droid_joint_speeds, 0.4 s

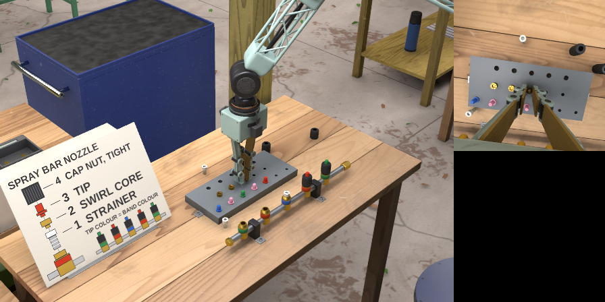R joints -4 58 89 0 33 48, 898 66 53, 0 0 -100, -69 -72 0, 17. Torso joints 249. Base. Camera 890 1667 1248, 3 -82 -57, -100 -4 0

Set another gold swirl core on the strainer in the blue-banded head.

[-0.03, -0.15, 0.08, 0.00, 0.06, 0.04, 0.93, 0.000, 0.000, 0.000, 0.000]
